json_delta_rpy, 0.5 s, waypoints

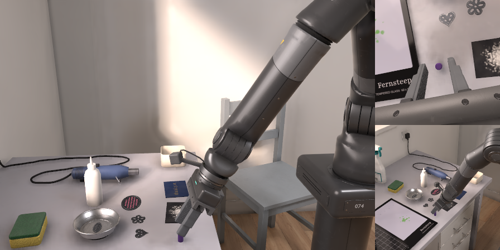R 200 -517 785, 2 -50 -87, -100 -3 0, 38. Camera 850 -554 1228, -95 7 -30, 8 100 0

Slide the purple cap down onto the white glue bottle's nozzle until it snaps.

{"arm": {"position": {"x": -1.0, "y": -1.0, "z": -22.5}, "rotation": {"roll": -0.1, "pitch": 0.0, "yaw": -0.1}, "grip": 0.25}}
